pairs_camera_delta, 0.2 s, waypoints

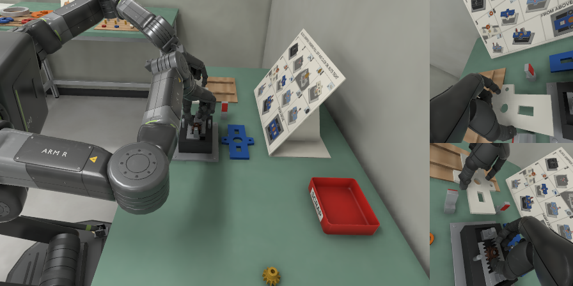R -56 -74 852, -4 79 62, 66 -44 61, 29, tips 15 25 124, 23 68 125, 6 69 125, -10 40 66, -22 39 60. L -75 -192 969, -5 79 62, -83 31 -46, 45, tips 15 -6 125, 15 -88 126, 6 -45 63, -10 -43 56, -22 -42 51. Base. Camera 557, 4 -78 -62

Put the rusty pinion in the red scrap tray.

R: position x=-1 y=+14 z=+11 rotation rx=+0.1 ry=+0.0 rz=+0.0 thumb thumb_x=+0 thumb_y=+0 thumb_z=+0 index index_x=+0 index_y=+0 index_z=+0 middle middle_x=+0 middle_y=+0 middle_z=+0 ring ring_x=+0 ring_y=+0 ring_z=+0 little little_x=+0 little_y=+0 little_z=+0 | L: position x=+0 y=+0 z=+0 rotation rx=+0.1 ry=+0.0 rz=+0.0 grip=-15 thumb thumb_x=+1 thumb_y=-16 thumb_z=+0 index index_x=+1 index_y=+17 index_z=-1 middle middle_x=+0 middle_y=+0 middle_z=+0 ring ring_x=+0 ring_y=+1 ring_z=+0 little little_x=+0 little_y=+0 little_z=+0 | base forward=+0 left=+0 turn_left=+0.0
